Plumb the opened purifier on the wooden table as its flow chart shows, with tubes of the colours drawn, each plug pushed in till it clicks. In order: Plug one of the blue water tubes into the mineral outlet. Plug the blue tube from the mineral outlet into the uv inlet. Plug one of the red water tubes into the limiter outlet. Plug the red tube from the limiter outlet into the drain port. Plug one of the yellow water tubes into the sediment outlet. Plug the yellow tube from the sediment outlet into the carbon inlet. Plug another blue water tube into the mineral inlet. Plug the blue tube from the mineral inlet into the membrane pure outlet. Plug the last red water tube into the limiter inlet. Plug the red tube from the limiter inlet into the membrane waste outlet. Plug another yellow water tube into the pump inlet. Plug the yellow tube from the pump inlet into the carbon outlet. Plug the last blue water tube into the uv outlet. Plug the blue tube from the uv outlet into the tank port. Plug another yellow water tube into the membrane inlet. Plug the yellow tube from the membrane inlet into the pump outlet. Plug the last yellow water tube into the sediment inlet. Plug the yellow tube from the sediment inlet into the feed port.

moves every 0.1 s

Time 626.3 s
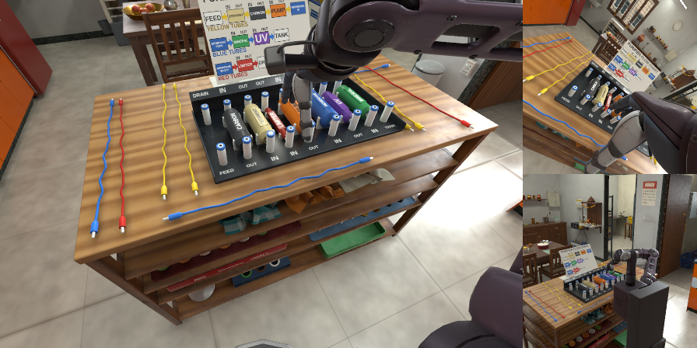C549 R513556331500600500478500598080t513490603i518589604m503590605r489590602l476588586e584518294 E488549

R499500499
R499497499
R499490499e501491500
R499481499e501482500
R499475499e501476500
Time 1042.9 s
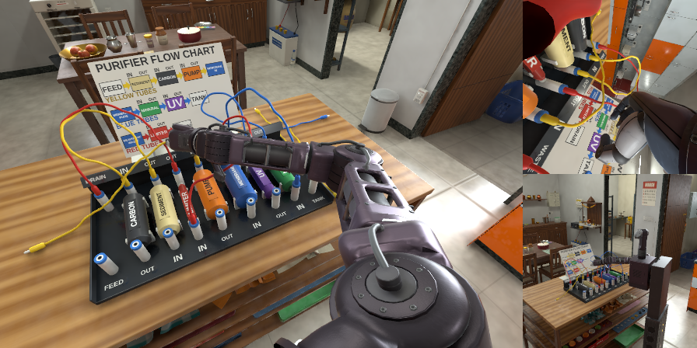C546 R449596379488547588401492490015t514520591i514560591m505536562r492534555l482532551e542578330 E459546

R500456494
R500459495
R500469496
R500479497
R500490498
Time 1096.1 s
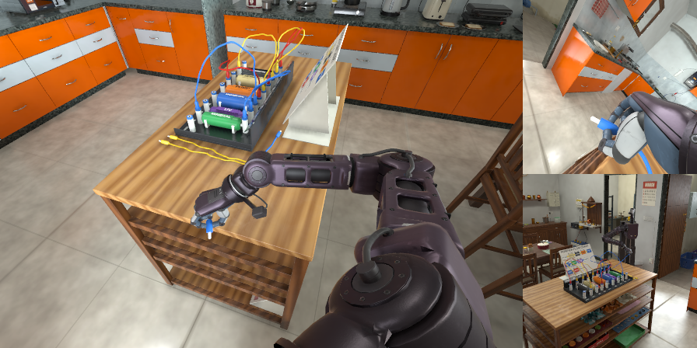C546 R466622326480598496405480478003t515527590i515548592m506538553r492535548l482535544e561578322 E459546

R490470484515488505500
R491468487515489504500
R492467489515489504500
R494466492515489504500
R495465495515488503500
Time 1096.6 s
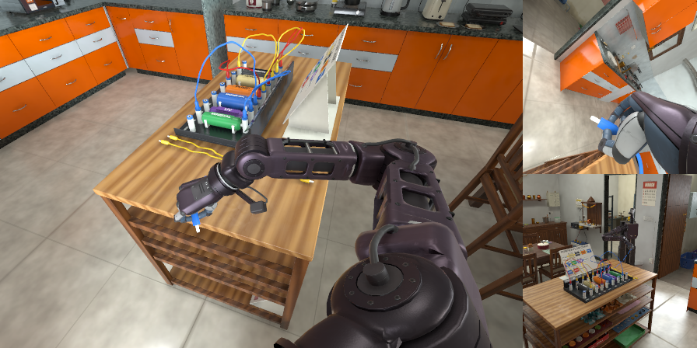C546 R462605321471594518413482454003t515527590i515548592m506538553r492535548l482535544e560574324 E459546

R496465497516489503500
R497465499516489503500
R498465501516489503500
R498465502515489503500
R498464503516489503500
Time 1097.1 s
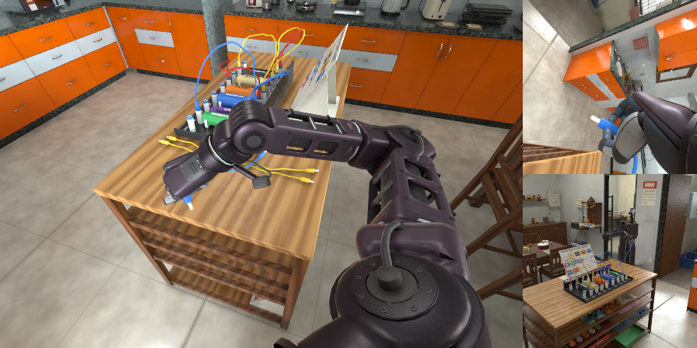C546 R461586323461584536425493434003t515528590i515548592m506538553r492535548l482535544e558568327 E459546

R499464505516489503500
R500465506516489503500
R500467507516489503500
R501467507516490502500
R501468508515490502500
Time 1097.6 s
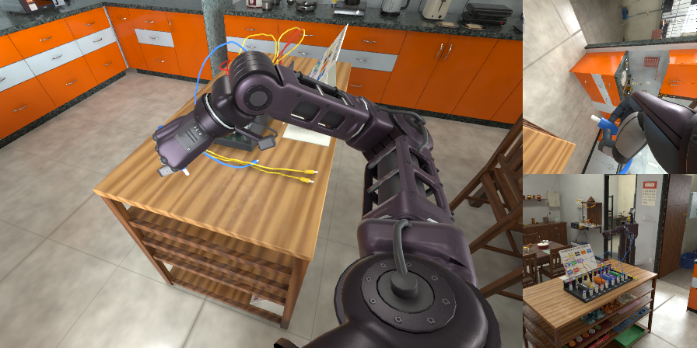C546 R461568327448569550439511421003t515528590i515548592m506538553r492535548l482535544e555563329 E459546

R501469508515490502500
R501470509515491502500
R502472509514491502500e498489502
R502474508513492502500e500486501
R502476508512493501500e503484500
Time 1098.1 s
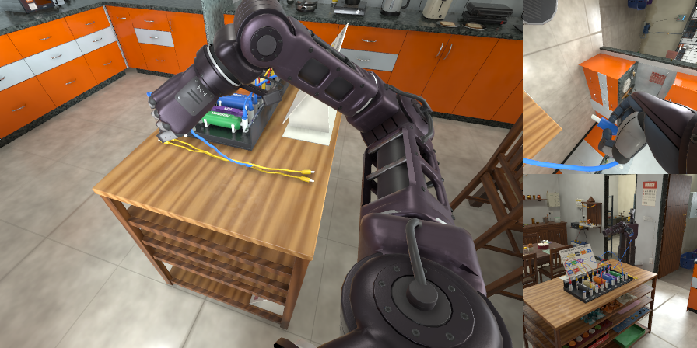C546 R462552332437554556452530418003t515528590i515548592m506538553r492535548l482535544e553556331 E459546

R502478508511493501500t501519489i504480486r500501499l500500499e504483499
R501482507510494501500e505487499
R501484506509495501500e503492500
R501485505508496501500
R501486505507496501500
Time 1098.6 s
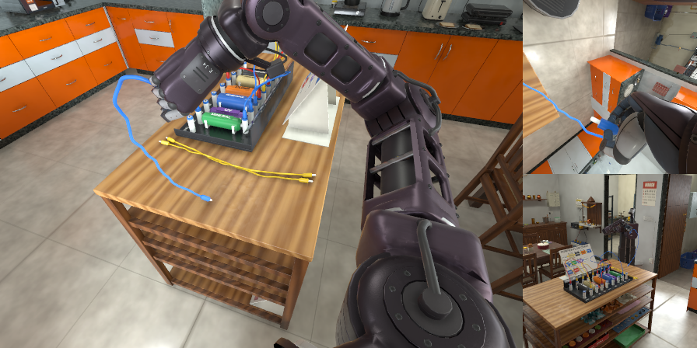C546 R463545337431544558459542419003t513528590i516548592m506538553r492535547l482535543e554551331 E459546

R501486505507496500500
R501486505507496500500e505487497
R501486505507496501500e508484496
R503486505507496501500e506490497
R502486504506497501500e500492499
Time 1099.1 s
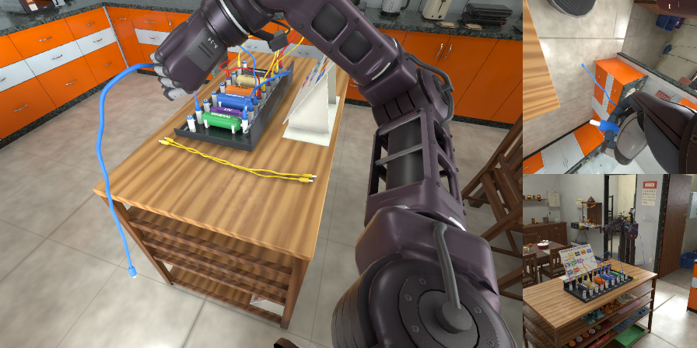C546 R464537340426536557465552422002t511528590i516548592m506538553r492535547l482535543e554546330 E459546

R501487505504498500500e500491499
R500486505e502488498
R501486505501499500500e501488498
R501486505t507519489i504481485r499501500e501489498
R501486505e500489498
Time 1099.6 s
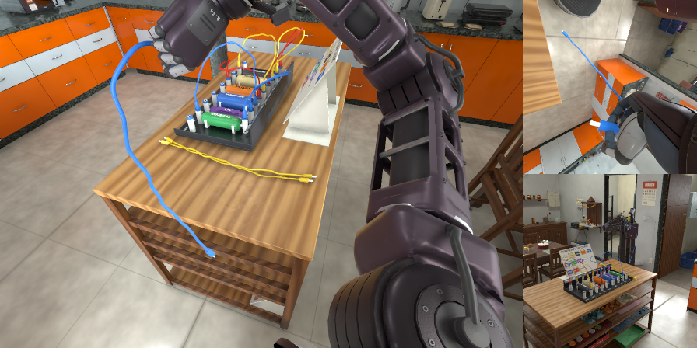C546 R464530343425534557466554423002t511528590i516548592m506538553r492536547l482535543e554540330 E459546

R501485505e500489498
R501485505e500490498
R501485505e501488497
R501485506e500488497
R502482507e499487497
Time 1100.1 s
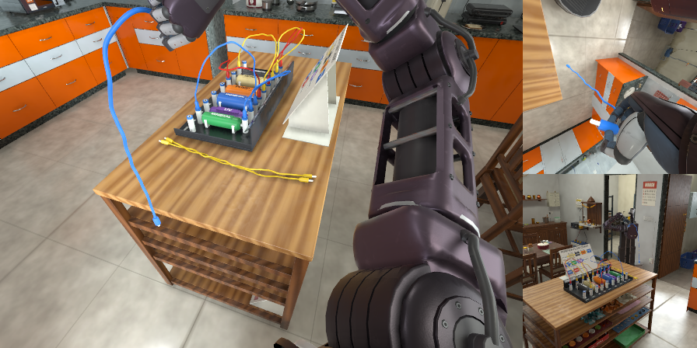C546 R465522347425535557466554423002t512528590i515548592m506538553r491536547l482535543e554534328 E459546

R502481507e498487497
R502482506501500500500e498487497
R501484505e498488497
R500488504e499490497
R500492502e500493497
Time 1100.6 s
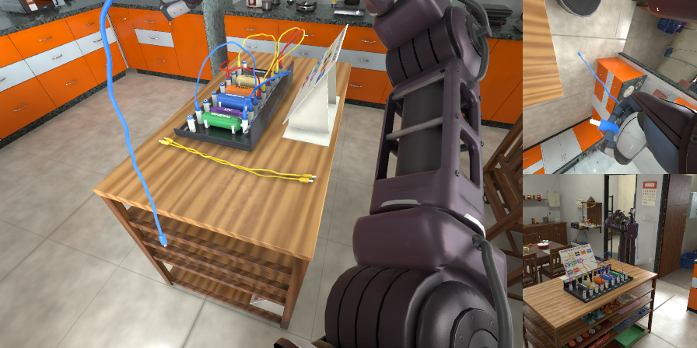C546 R466514350425534557466554423002t512528590i515548592m506538553r491536547l482535543e552527327 E459546

hold
hold
hold
hold
hold
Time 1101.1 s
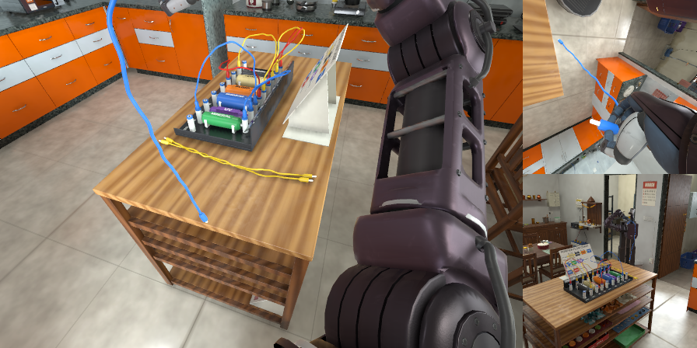C546 R466514351425534557466555423002t512528590i515548592m506538553r491536547l482535543e552526327 E459546

hold
hold
hold
Rt507520489
hold
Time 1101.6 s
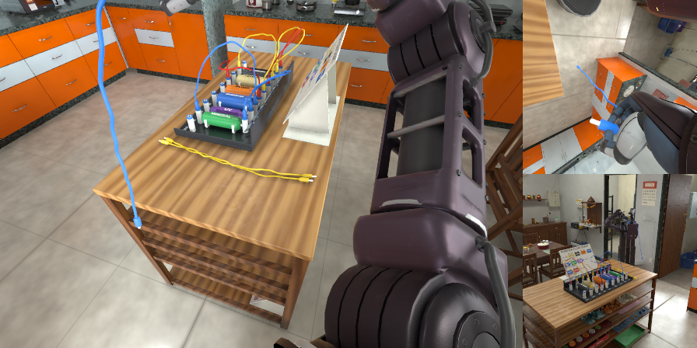C546 R466514351425534557466555423002t513528590i515548592m506538553r491536547l482535543e552526327 E459546

hold
hold
hold
hold
hold
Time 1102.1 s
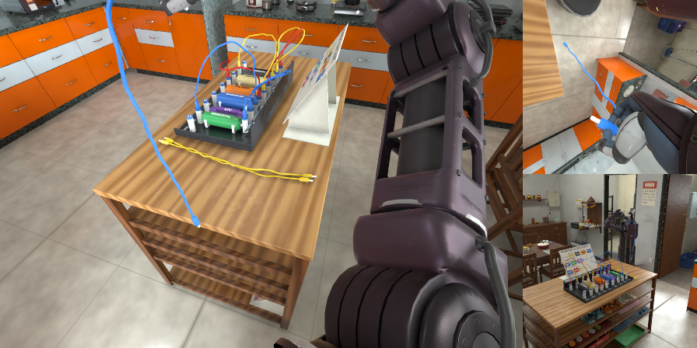C546 R466514351425534557466555423003t515527590i515548592m506538553r491536547l482535543e552526327 E459546

hold
hold
hold
hold
hold
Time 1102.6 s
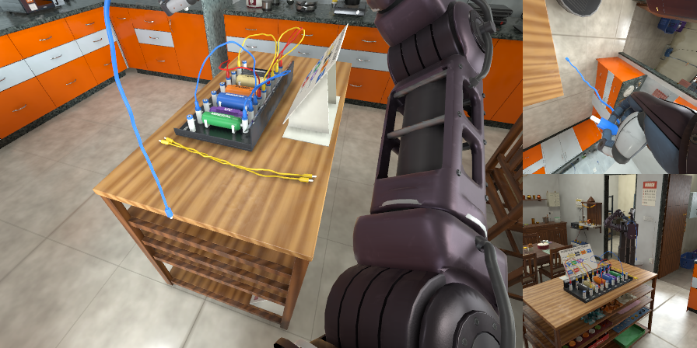C546 R466514351425534557466555423003t515527590i515548592m506538553r491536547l482535543e552526327 E459546

hold
hold
hold
B501501500
B504503499
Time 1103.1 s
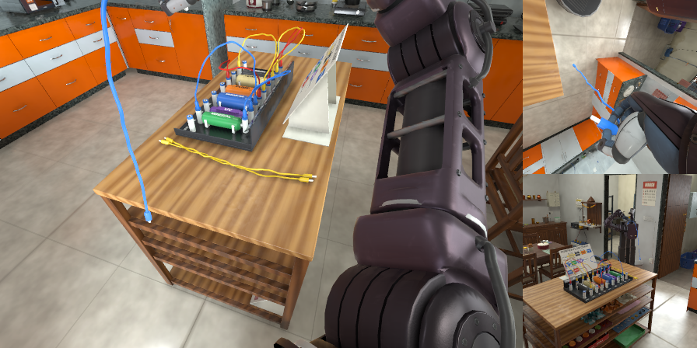C546 R466514351425534557466554423003t515527590i515548592m506538553r491536547l482535543e552526327 E459546

B508507497
B513511495
B518516494
B522519493
B526523492
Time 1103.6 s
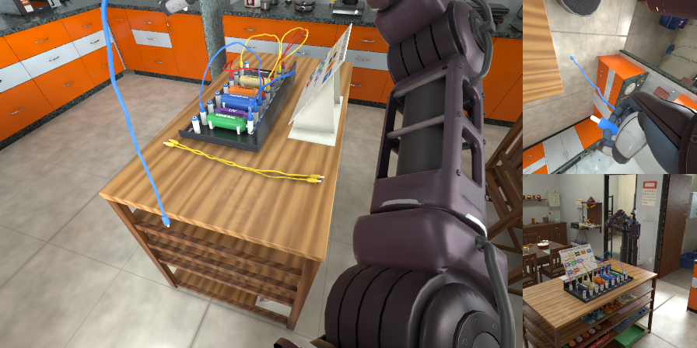C546 R466513350425534557466555423003t515527590i515548592m506538553r491536547l482535543e553526327 E459546

B530526490
B534529488
B537532487
B541535487
B544538486
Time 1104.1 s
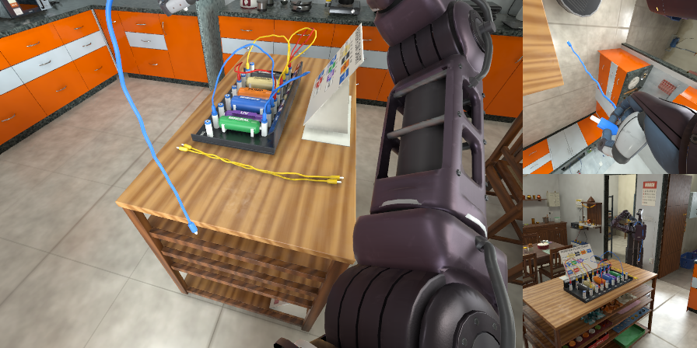C546 R466513350425534557466555423003t515527590i515548592m506538553r491536547l482535543e554526327 E459546

B547540484
B549542483
Rt503520489 B551544483
B553546483
B556548482
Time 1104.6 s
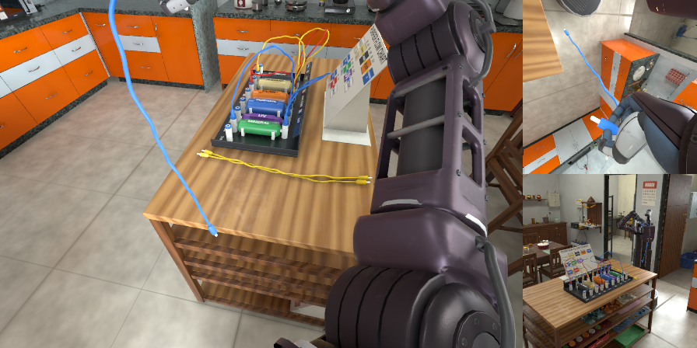C546 R466513351425534557466554423003t515527590i515548592m506538553r491536547l482535543e555526327 E459546

B558548481
B558548481
B558549481
B558550480
B558550480
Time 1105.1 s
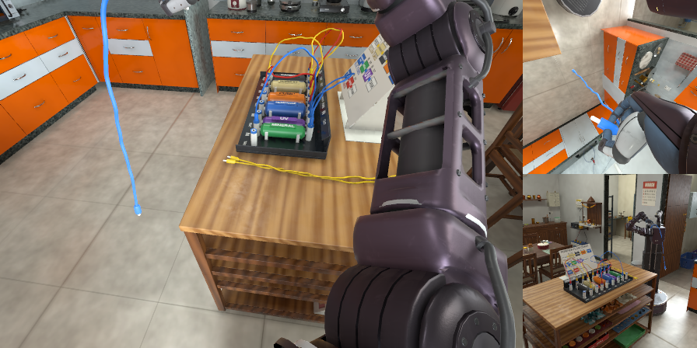C546 R466514351425534557466554423003t515527590i515548592m506538553r491536547l482535543e555526326 E459546

B557549481
B556548482
B556547482
B554545482
B552544482
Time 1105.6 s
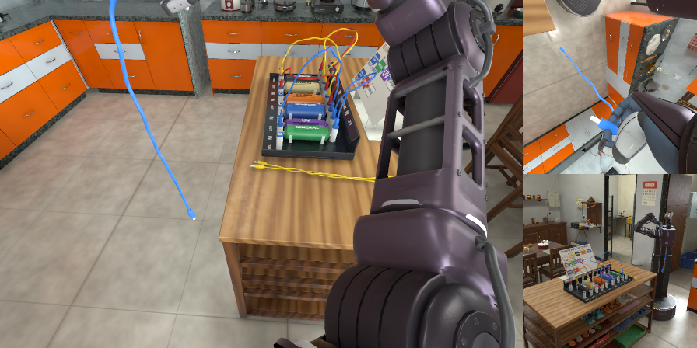C546 R466514351425534557466554423003t515527590i515548592m506538553r491536547l482535543e555526326 E459546

B549542483
B546540485
B543538486
B540535487
B537532487
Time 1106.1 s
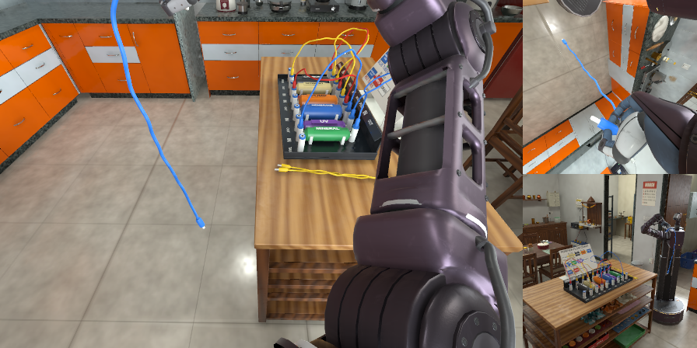C546 R467514351425534557466555423003t515527590i515548592m506538553r491536547l482535543e555526327 E459546

B533528489
B529525490
B525522492
B521518493
B516514495
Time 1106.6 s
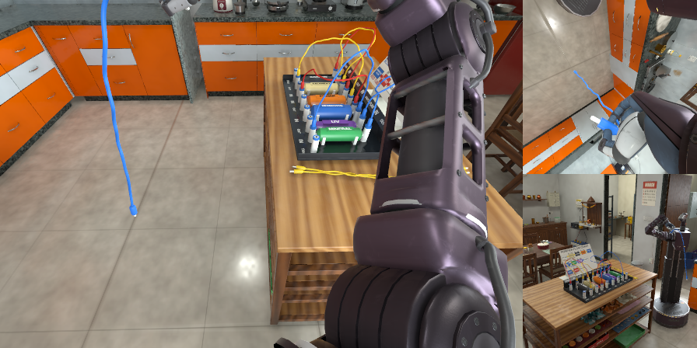C546 R467514351425534557466555423003t515527590i515548592m506538553r491536547l482535543e554526327 E459546

B512510496
B508507497
hold
B502503496
B504505491
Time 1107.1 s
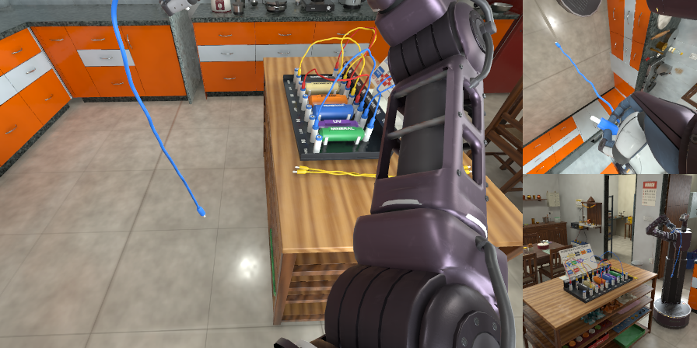C546 R467514351425534557466554423003t515527590i515548592m506538553r491536547l482535543e552526327 E459546

B508510483
B511514476
R496500499 B514518469
B518522463
B521526456
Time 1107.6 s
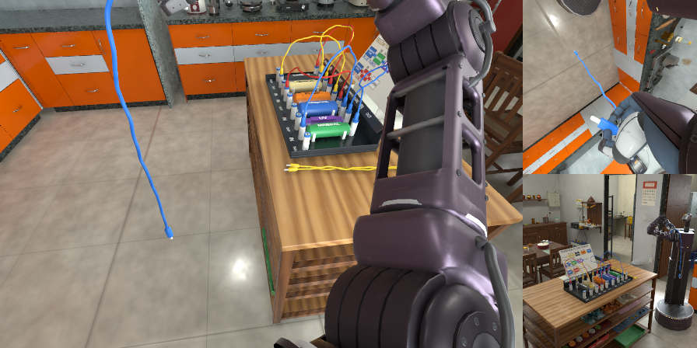C546 R466513350425534557466555423003t515527590i515548592m506538553r491536547l482535543e552526328 E459546

B524529450
B527532444
B529534439
B532537434
B535540429
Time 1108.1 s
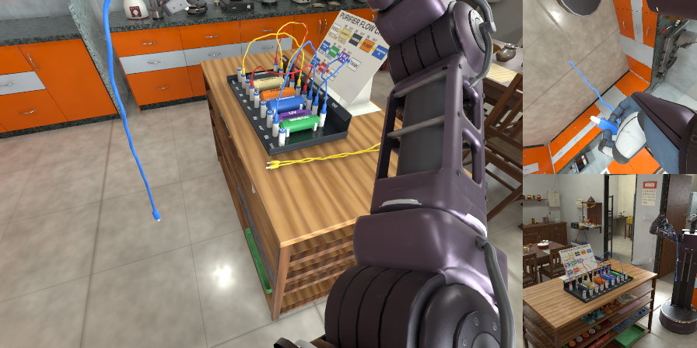C546 R466513351425534557466554423003t515527590i515548592m506538553r491536547l482535543e551526328 E459546

B537542425
B538544422
B540546419
B542547416
B542548414
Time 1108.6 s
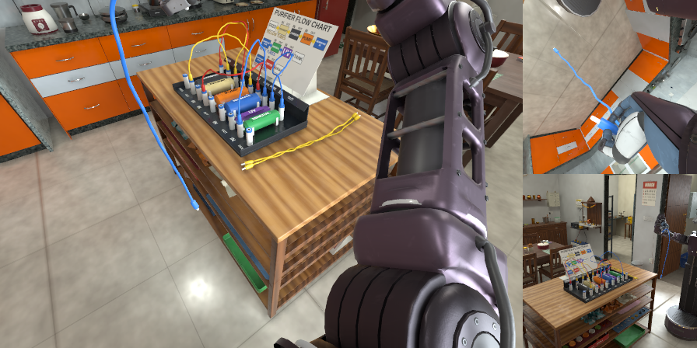C546 R466513351425534557466555423003t515527590i515548592m506538553r491536547l482535543e552526329 E459546

B543549412
B544549412
B544548413
B543548413
B542548414
